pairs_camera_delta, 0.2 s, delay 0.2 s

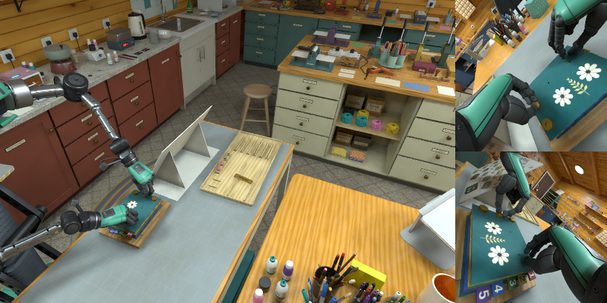R -366 267 1110, 35 58 73, 76 -64 14, 2, tips 15 39 124, 23 56 126, 6 56 126, -10 40 66, -21 39 60. L -347 173 1225, 1 78 62, -83 -34 44, 5, tips 14 -38 123, 23 -57 124, 6 -59 124, -10 -42 56, -22 -41 51. Base. Camera 977, 1 -79 -61

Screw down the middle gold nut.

R: position x=+0 y=+7 z=+4 rotation rx=-0.3 ry=-0.3 rz=+0.5 grip=+14 thumb thumb_x=+1 thumb_y=-14 thumb_z=+3 index index_x=+0 index_y=-1 index_z=+0 middle middle_x=+0 middle_y=-1 middle_z=+0 ring ring_x=+0 ring_y=+0 ring_z=+0 little little_x=+0 little_y=+0 little_z=+0 | L: position x=-1 y=+3 z=+4 rotation rx=-0.1 ry=-24.5 rz=-19.3 grip=+27 thumb thumb_x=+1 thumb_y=+17 thumb_z=+2 index index_x=+1 index_y=-13 index_z=+1 middle middle_x=+0 middle_y=-10 middle_z=+1 ring ring_x=+0 ring_y=+1 ring_z=+6 little little_x=+1 little_y=+2 little_z=+7 | base forward=+0 left=+0 turn_left=+0.0
